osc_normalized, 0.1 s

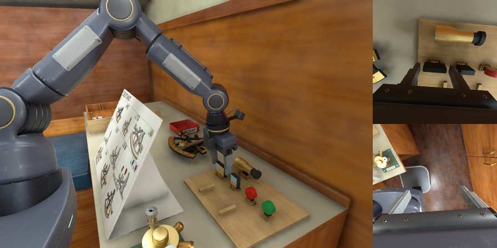R 300 -353 395, 0 0 -100, 0 -100 0, 110. L 571 219 54, 12 3 -99, 26 -97 0, 64. Base. Camera 365 -324 406, 17 92 -34, 98 -19 -3

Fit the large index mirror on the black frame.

[0.000, 0.000, 0.000, 0.000, 0.000, 0.000, -1.00, 0.002, 0.002, -0.011, 0.000, 0.000, 0.000, -0.15, 0.000, 0.000, 0.000]
